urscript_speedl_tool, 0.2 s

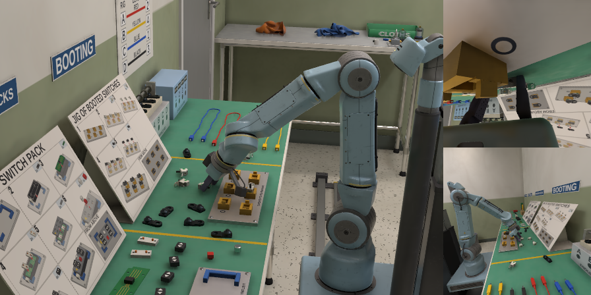R -28 715 1570, -47 84 28, -52 -1 -86, 43. Base. Camera 730, 1 36 93, 100 -2 0

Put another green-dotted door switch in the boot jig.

speedl(in_tool([-0.023, -0.037, -0.089, 0.15, 0.48, -0.15]), a=5)
rq_move(138)
set_base([0.000, 0.000, 0.00])
